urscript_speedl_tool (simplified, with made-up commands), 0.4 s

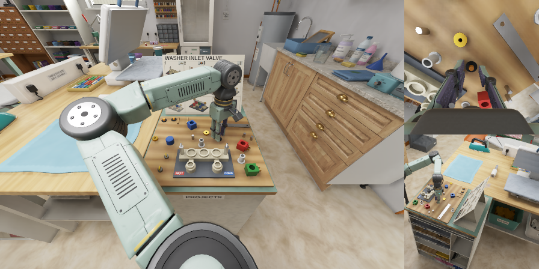R 73 389 423, 0 100 0, 77 0 64, 31. Base. Head 0 43. Camera 434, 0 68 73, 100 0 0

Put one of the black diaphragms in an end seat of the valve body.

speedl(in_tool([0.000, 0.000, 0.014, 0.00, 0.00, 0.00]), a=5)
rq_move(190)
set_base([0.000, 0.000, 0.000])
set_head([0.00, 0.00])
